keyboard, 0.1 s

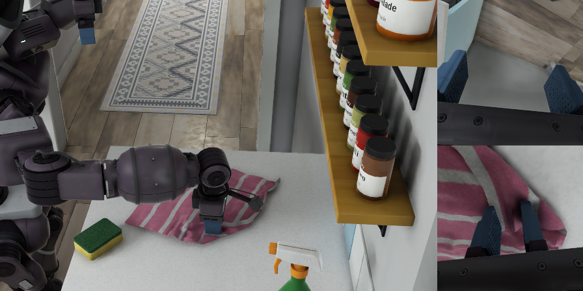R -3 973 1014, 2 100 4, -13 4 -99, 27. L -359 721 1511, 0 100 0, -20 0 98, 94. Camera 990, 0 59 81, 100 -1 0

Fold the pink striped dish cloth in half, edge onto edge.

R> f1 s1 x10
